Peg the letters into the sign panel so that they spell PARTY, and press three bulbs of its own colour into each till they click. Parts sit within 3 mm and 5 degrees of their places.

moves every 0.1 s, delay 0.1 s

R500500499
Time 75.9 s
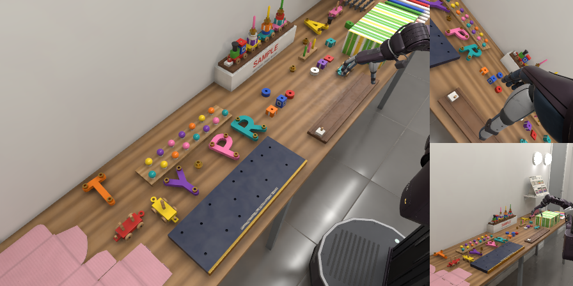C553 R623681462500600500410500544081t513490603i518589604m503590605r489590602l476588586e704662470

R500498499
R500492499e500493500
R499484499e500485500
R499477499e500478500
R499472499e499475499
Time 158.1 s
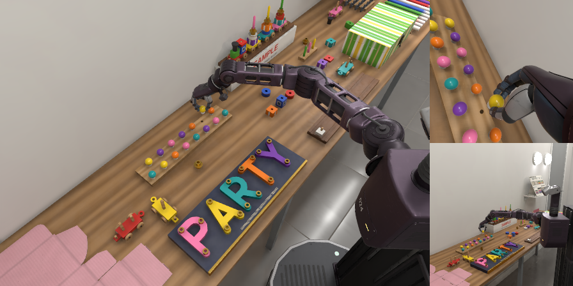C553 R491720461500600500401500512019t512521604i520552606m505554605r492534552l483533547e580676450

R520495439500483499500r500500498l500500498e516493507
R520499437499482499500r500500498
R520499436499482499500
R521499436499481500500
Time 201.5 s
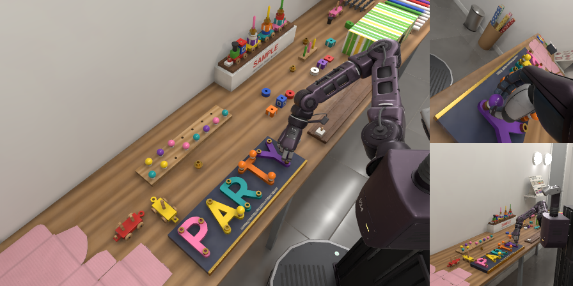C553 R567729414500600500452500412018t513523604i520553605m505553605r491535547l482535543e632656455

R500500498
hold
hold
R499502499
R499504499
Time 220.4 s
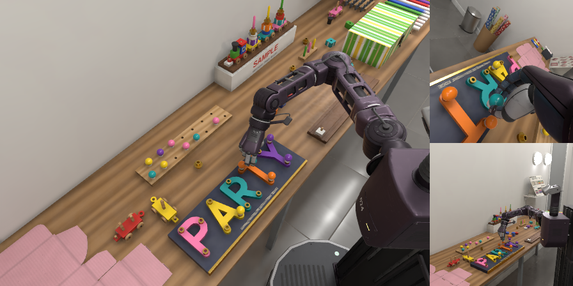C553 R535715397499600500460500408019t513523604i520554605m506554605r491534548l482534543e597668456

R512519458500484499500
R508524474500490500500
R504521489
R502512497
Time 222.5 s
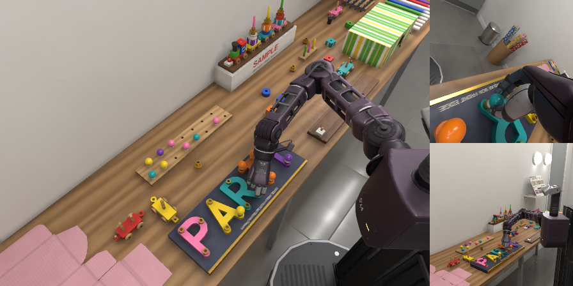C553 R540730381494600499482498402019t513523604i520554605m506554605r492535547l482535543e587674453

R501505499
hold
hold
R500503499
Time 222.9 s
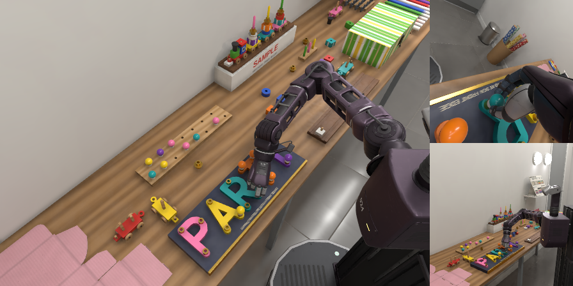C553 R540731381494600499481498402018t513523604i520553605m506554605r492535547l482535543e587675453

R500500499
R500497499
R500496499
hold
hold
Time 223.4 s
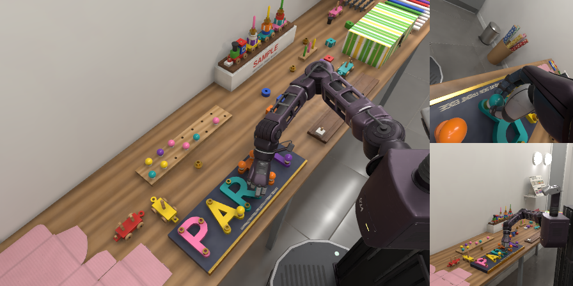C553 R540730381494600499482498402019t513523604i520554605m506554605r492535547l482535543e588675453

hold
R501501499t501511497i500496499m499494498r500501500
R501502498t500504499i500499499m500498499
Rt500499500i500501500m500501500r500499500
R500498499t500497500i500503500m501503500r500499500
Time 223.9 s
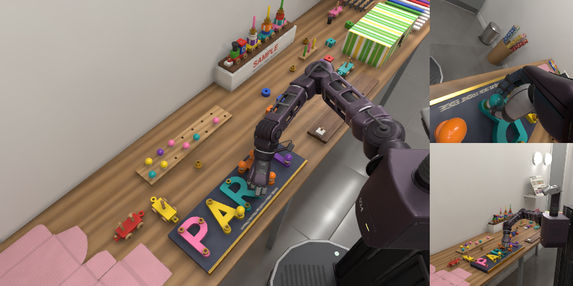C553 R540730381494600499482498402019t513523604i520554605m505554605r492536547l482535543e588675453

R499487500t500495500i500505500m500505500
R496476504500502500500t500484500i500516501m500518500r500499502l500500501
R486472516500509500500t500486500m500515500r500499505l500499505
R476475530500516499500t500491500i500510500r500499504
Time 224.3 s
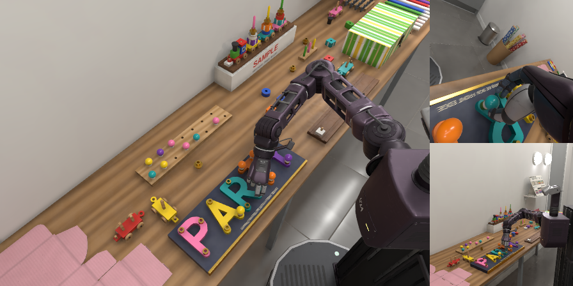C553 R539726382494600499481498402034t513515605i520562605m506562606r492534548l482535544e588673453

R468479540499521499500l500499502
R465482543499522499500r500500502l500500501
R464487544500522499500i500501500l500500501
R465491545500522499500r500500502
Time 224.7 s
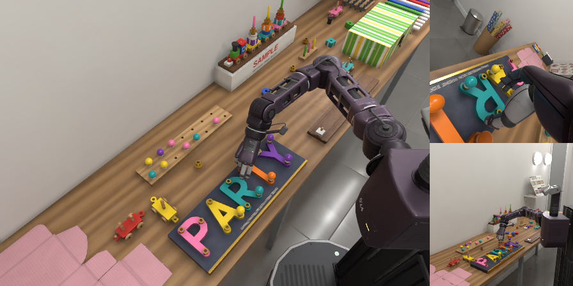C553 R530718393495600499462498408053t513506605i520571605m506572605r492533552l482533548e592670455

R465497546500522499500r500500502l500500501
R465503548501522499500l501499502e494497499
R464508548501522499500
R464508546501522499500
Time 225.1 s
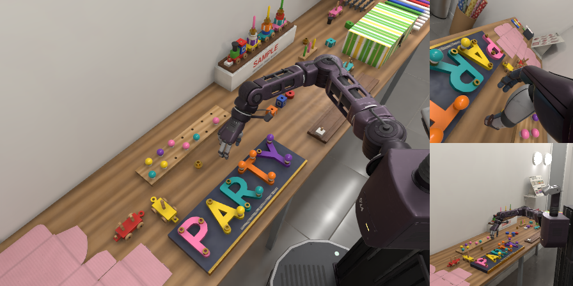C553 R515716412498600500434498424054t513506605i520572605m506572605r492533555l482533549e591669455

R463507543500522499500
R463504539500522500500
R463500535501522500500
R463499531501522500500
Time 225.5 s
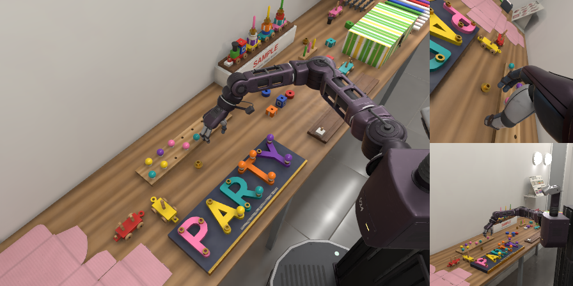C553 R501719429500600500416500446054t513506605i520572605m506572605r492533555l482532550e585670453

R465504527501521500500
R468513524500519500500
R477522516500514500500
R488525508
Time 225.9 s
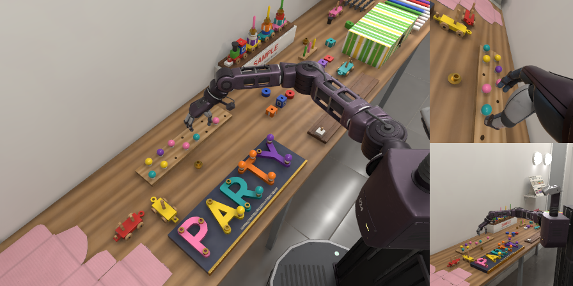C553 R488720440500600499404500470054t513506605i520572605m506572605r492533555l482532550e576672448

R496518502
R500508499501501501500
hold
hold
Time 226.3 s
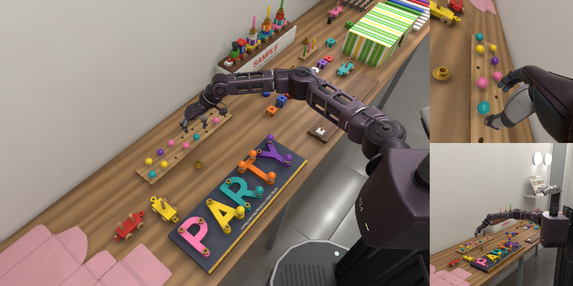C553 R485727443500600499403500476054t513506605i520572605m506572605r492533555l482532550e572675446

hold
R501507499t500505500i500495500m500495500
R501515499
R501521499i500495500m500495500
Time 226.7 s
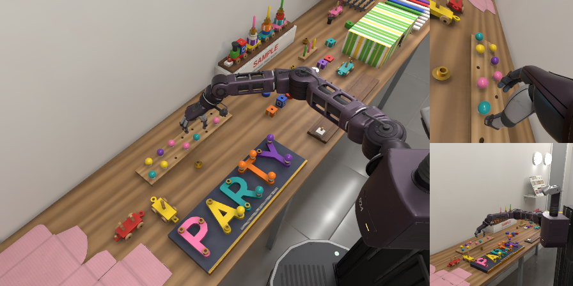C553 R485728443500600500403500477052t513507605i520571605m506571605r492533555l482532550e573675446

R500521499t500504500i500495500m500495500
R500519499t500504500i500495500m500495500
R501516498t500504500i500495500m500495500e497505497
R501509499t500504500i500495500m500495500e498500499
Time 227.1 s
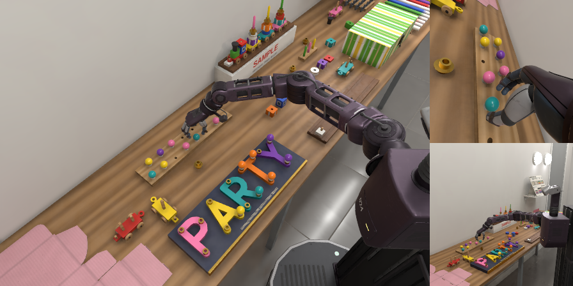C553 R485735443500600500403500477041t513512605i520565605m506565605r492533555l482532550e572678445

Rt500504500i500495500m500495500e499498500
Rt500504500i500495500m500495500
Rt500505500i500495500m500495500
R501499499t500505500i500495500m500495500
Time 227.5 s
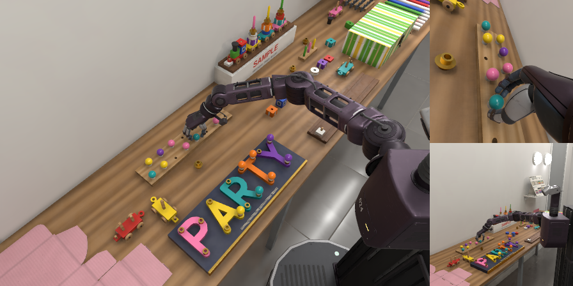C553 R485739443500600500403500477028t513517605i520558605m506558605r492533555l482532550e571678444

Rt500505500i500495500m500495500
Rt500501500i500494500m500499500
R501492499t500504499i500498499m500498499
R501480499t500510497i499497498m499496498r500501499l500500499
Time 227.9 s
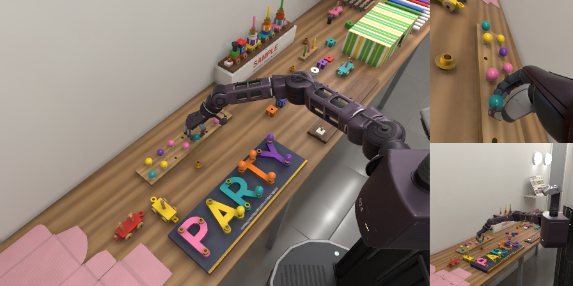C553 R485738443500600500403500477021t513520605i520553606m506554606r492533555l482532550e571678444

R503467495t501514497i499496499m499495498r500500497l500500498
R507458488501501500500t501512497i499495499l501500498
R515458475501502499500m500494498l501500498
R523465463500504498500t501512497i499493498r500500498l501500498
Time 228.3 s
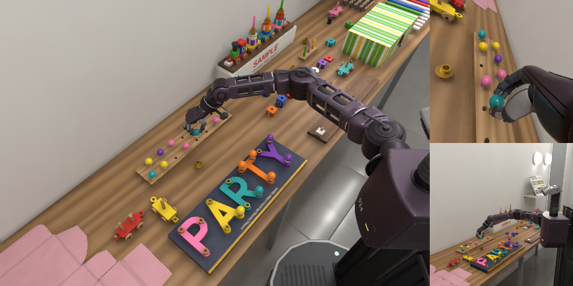C553 R486729441500600500403500478019t513522604i520553606m505554605r492534553l482533549e574674447

R528475453500505497500t501513496m500493497r500500498l500500498
R530482447500506497500t501515496i498492497m500492497r500500498l500500498
R530486444500506496500r500500498l500500498
R529490444500506495500r500500498
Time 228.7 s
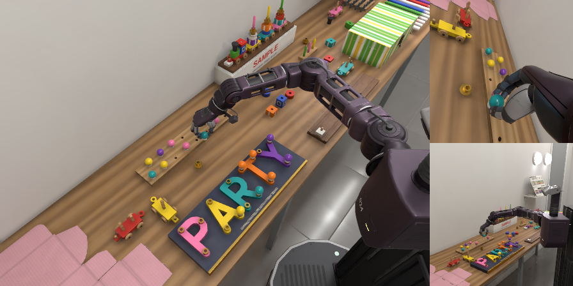C553 R495718426502600501401503484019t513522604i520552606m505554605r492533551l483533546e580669450

R527493442500506493500r500501498l500501498
R526497442500505492500e480496490
R526499441500506492500e477497488
R528500442500506494500e475494486
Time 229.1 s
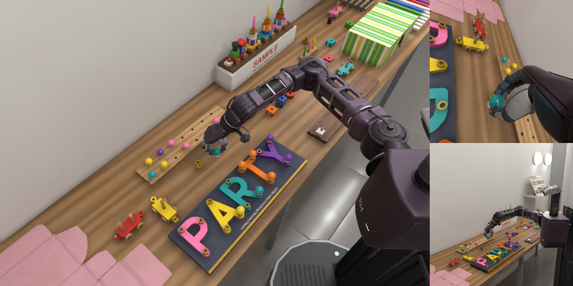C553 R506715405510600501401510491019t513522604i520552605m505554605r492534548l482533544e577668449

R532501444500507498500r499501499l500501499
R536502446500507503500
R538505450500507508500
R539512454500507511500
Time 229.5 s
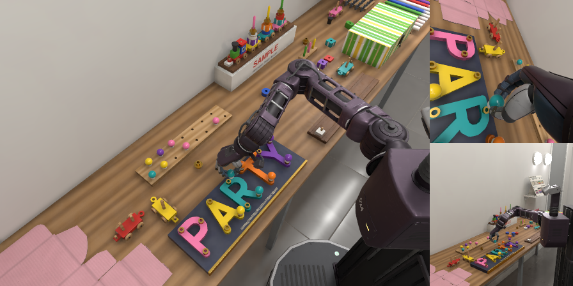C553 R517715384513599500401513500019t513522604i520552605m505554605r491535547l482534543e569667444

R532518464500506510500e468462470
R520523478r500501499l500501500e475472476
R509520491500502502500e486492485
R503512498
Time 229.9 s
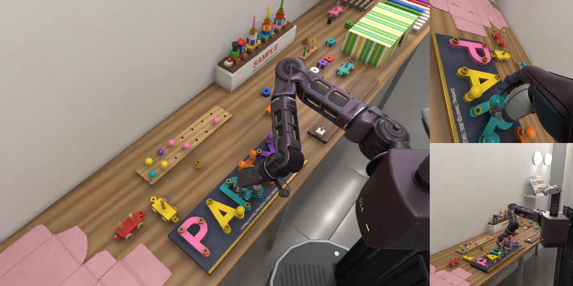C553 R529721371500600500400500507019t513522604i520552605m505554605r491535547l482535543e558658434

hold
hold
R501500498
R501501498
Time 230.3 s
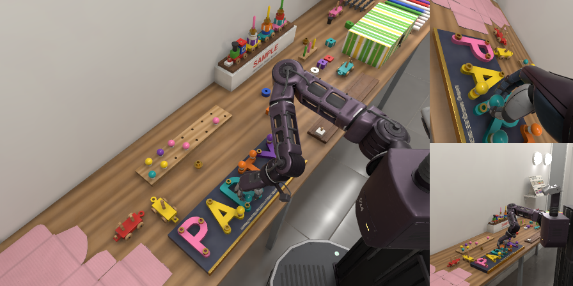C553 R530724370500600500400500508019t513522604i520552605m505554605r491536547l482535543e557658433

R500506498e498499499
R500511499e496498495
R500513499e496500496
R501511499e497504496
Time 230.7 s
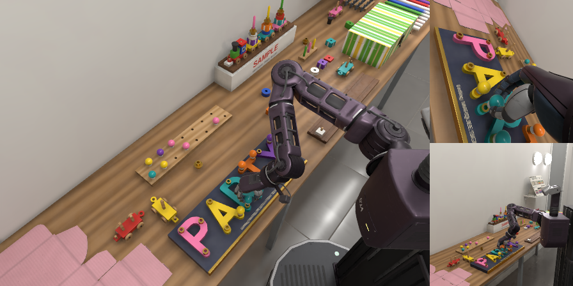C553 R530726370500600500400500508019t513522604i520552605m505554605r491536547l482535543e556658432

R501507499e499503500
hold
hold
hold
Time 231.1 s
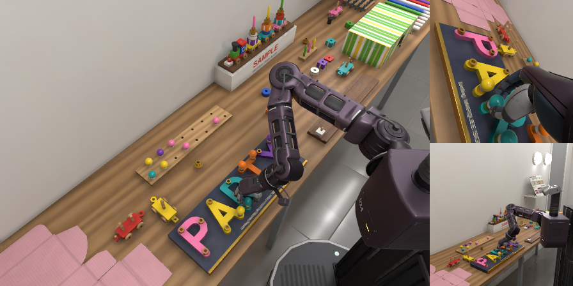C553 R530729370500600500400500508019t513522604i520552605m505554605r491536547l482535543e555659431

R501502499
R501504499
R501505499
R500505499
R500505499
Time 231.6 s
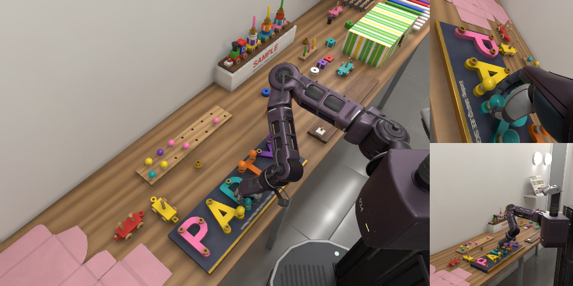C553 R530730370500600500400500508019t513522604i520552605m505554605r491536547l482535543e555660431

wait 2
R500503499
R500500499
R501497499
R500496499
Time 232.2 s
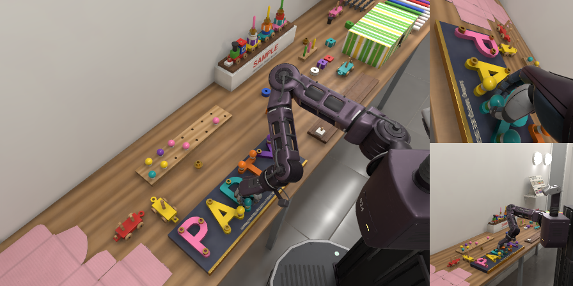C553 R530731370500600500400500508019t512522604i519552605m505553605r491536547l482535543e554660431

Rt501513497i500494499m499494498
Rt501511498i500496499
R501499499m500494498
Ri499495498
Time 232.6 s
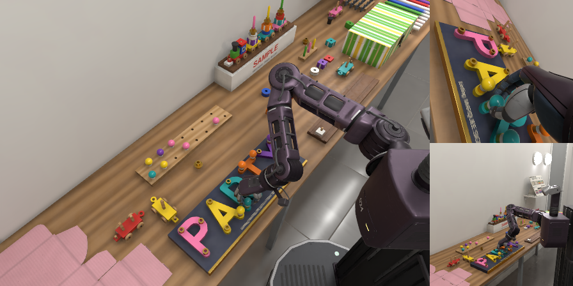C553 R530730370500600500400500508019t512522605i520553605m505554606r491536547l482535543e555660431

Rt501511497
hold
Rt501506499i500497500m500497499
R501501499t500500501i500500501m499500500
R501502499t500498500i500502500m500502500
Rt500496500i500504500m500504500
Rt500494499i500509499m500508499r500500501l500500501
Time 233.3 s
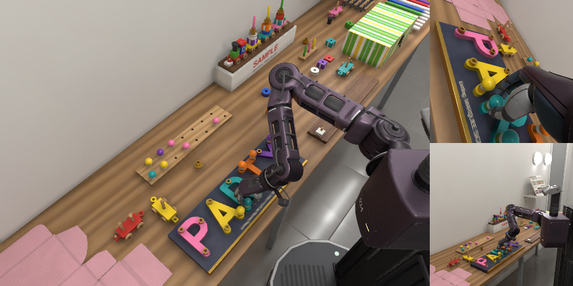C553 R530730370500600500400500508021t513520605i520553606m505555606r491536547l482535543e555660431

Rt500496500i500507500m500506500r500498505l501498504
Rt500499500m500503500r500499504l500499503
Rt500501500r500498503l500498504
Rr500500504l500499503
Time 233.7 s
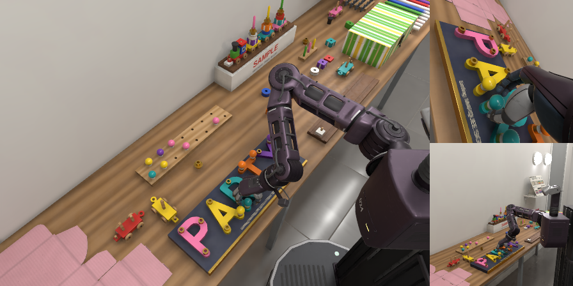C553 R530730370500600500400500508034t512515605i520561606m505562605r492534550l482534546e555660431

R500498499t500496500i500505500m500505500r500500504
R500490499t500490500i500510500m500510500e500486497
R500481500r500500502l501500501e503476500
R497471508500500499500e513469507
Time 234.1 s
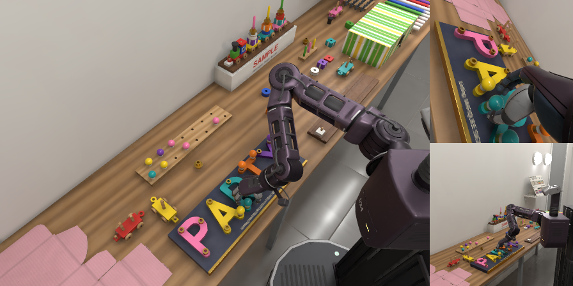C553 R530729370500600500400500508042t512512605i520567606m505567606r492534555l482533549e555659431

R492467517500500498500
R487469528500500500500l500500501
R486477532500500502500
R489486530
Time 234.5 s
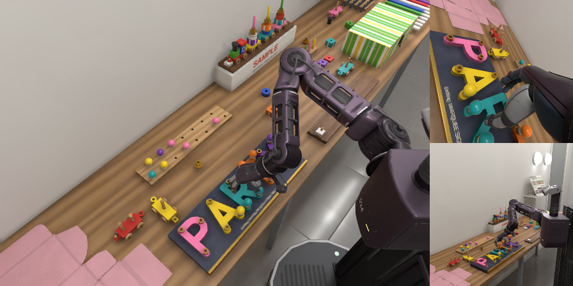C553 R527718376501600500400501508053t512506605i520571606m505572605r492534556l482533550e562649436

R493492522
R497497512501500499500
R499499504
hold
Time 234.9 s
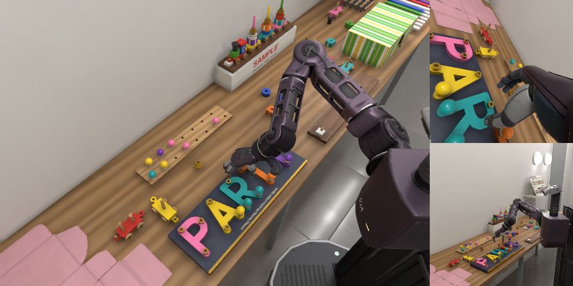C553 R523714385500600500400500508053t512506605i520571606m505572605r492534556l482533550e571649444

hold
hold
B503503500
B512510500
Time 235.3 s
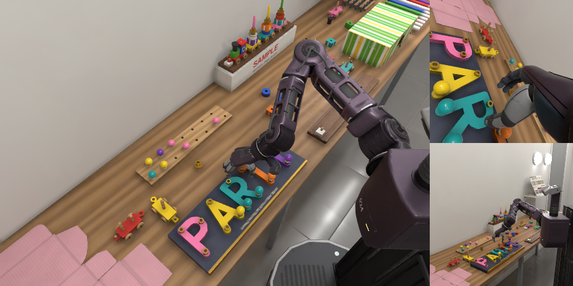C553 R523714386500600500400500508053t512506605i520571606m505572605r492534556l482533550e571649444

B523520499
R497501496500500500500 B534529499
B542535499
B545537499
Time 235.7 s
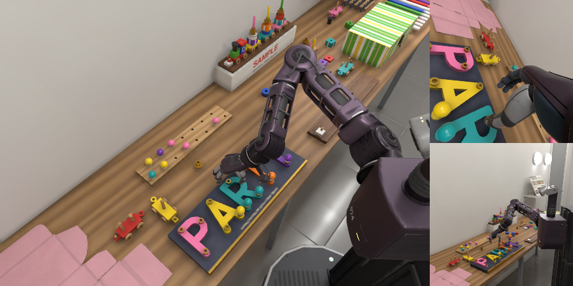C553 R513714377500600500400500508053t512506605i520571606m505572605r492534556l482533550e563649436

B542536499
B535531499
B526522499
B514511500
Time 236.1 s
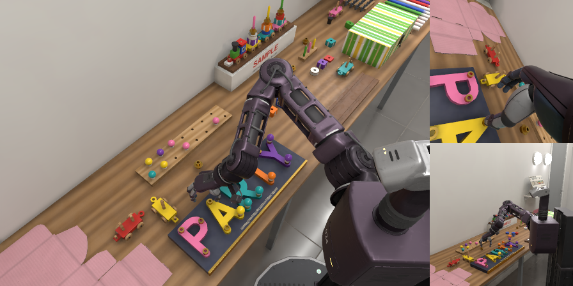C553 R496715363500600500400500509053t512506605i520571606m505572605r492534556l482533550e546649423

hold
hold
hold
hold
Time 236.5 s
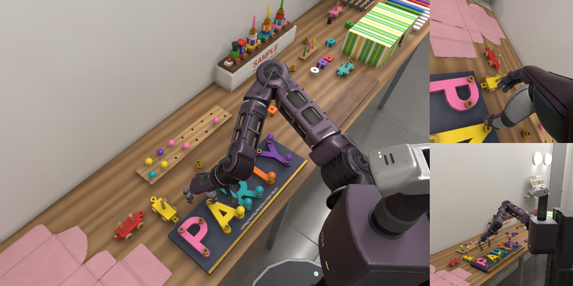C553 R495714363500600500400500509053t512506605i520571606m505572605r492534556l482533550e543649420

hold
hold
hold
R496500512
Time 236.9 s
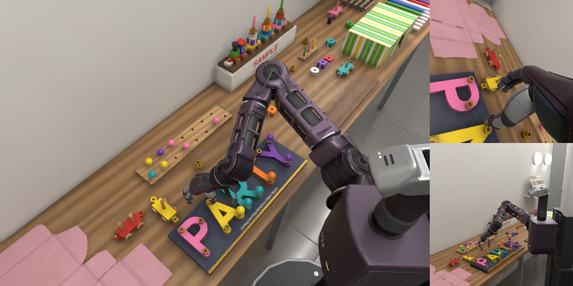C553 R494715362500600500400500509053t512506605i520571606m505572605r492534556l482533550e543649420

R489501525
R481502542e531519521
R477502552e534524521
R476502559
